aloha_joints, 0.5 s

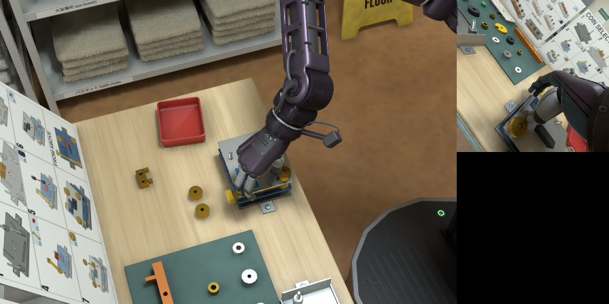R joints 117 33 -123 114 63 -51 80, 515 -55 911, 1 0 -100, 97 25 1, 37, tips 11 16 104, 20 65 106, 5 65 105, -8 34 55, -18 33 50. Torso joints 569. Base. Camera 766 552 1923, -18 -56 -81, -94 34 -3
[2.045, 0.575, -2.154, 1.998, 1.108, -0.887, 1.390, 0.45, 0.011, 0.016, 0.104, 0.020, 0.065, 0.106, 0.005, 0.065, 0.105, -0.008, 0.034, 0.055, -0.018, 0.033, 0.050, 0.569, 0.000, 0.000, 0.000]

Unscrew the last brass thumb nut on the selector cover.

[2.065, 0.574, -2.157, 2.082, 1.069, -0.922, 1.478, 0.51, 0.014, 0.011, 0.105, 0.021, 0.065, 0.105, 0.005, 0.065, 0.105, -0.008, 0.034, 0.055, -0.018, 0.033, 0.050, 0.569, 0.000, 0.000, 0.000]
